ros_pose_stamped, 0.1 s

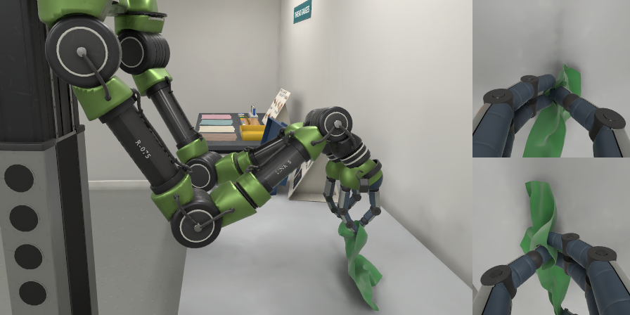R 617 -119 984, 0 0 -100, -100 10 0, 0, tips 0 -4 145, 12 2 146, -12 3 148. L 625 57 952, 0 0 -100, 100 1 0, 0, tips 0 7 145, 12 -4 147, -12 -5 147. Base. Camera 355 -984 1351, -1 97 -24, 100 1 1
right_pose: {position: {x: 0.6173, y: -0.1189, z: 0.9843}, orientation: {x: 0.672, y: -0.741, z: 0.000, w: 0.002}}
right_gripper: {position: 0.0000}
right_thumb: {thumb_x: 0.0000, thumb_y: -0.0041, thumb_z: 0.1449}
right_index: {index_x: 0.0115, index_y: 0.0020, index_z: 0.1464}
right_middle: {middle_x: -0.0115, middle_y: 0.0031, middle_z: 0.1476}
left_pose: {position: {x: 0.6251, y: 0.0574, z: 0.9517}, orientation: {x: -0.702, y: -0.712, z: -0.001, w: 0.002}}
left_gripper: {position: 0.0000}
left_thumb: {thumb_x: 0.0000, thumb_y: 0.0071, thumb_z: 0.1451}
left_index: {index_x: 0.0115, index_y: -0.0043, index_z: 0.1468}
left_middle: {middle_x: -0.0115, middle_y: -0.0049, middle_z: 0.1468}
base: {forward: 0.0000, left: 0.0000, turn_left: 0.000}

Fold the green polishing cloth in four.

right_pose: {position: {x: 0.6215, y: -0.1050, z: 1.0035}, orientation: {x: 0.682, y: -0.732, z: 0.000, w: 0.003}}
right_gripper: {position: 0.0003}
right_thumb: {thumb_x: 0.0000, thumb_y: 0.0164, thumb_z: 0.1332}
right_index: {index_x: 0.0115, index_y: -0.0146, index_z: 0.1373}
right_middle: {middle_x: -0.0115, middle_y: -0.0165, middle_z: 0.1371}
left_pose: {position: {x: 0.6253, y: 0.0823, z: 0.9899}, orientation: {x: -0.696, y: -0.718, z: -0.001, w: 0.002}}
left_thumb: {thumb_x: 0.0000, thumb_y: -0.0139, thumb_z: 0.1328}
left_index: {index_x: 0.0115, index_y: 0.0133, index_z: 0.1374}
left_middle: {middle_x: -0.0115, middle_y: 0.0130, middle_z: 0.1374}
base: {forward: 0.0000, left: 0.0001, turn_left: 0.000}
